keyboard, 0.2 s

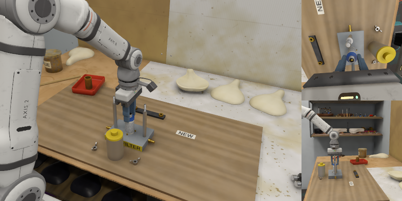R -59 544 755, 0 100 0, -40 0 -92, 34. Base. Camera 657, 2 54 84, 100 -3 0

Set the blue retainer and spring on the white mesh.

> f2 x4
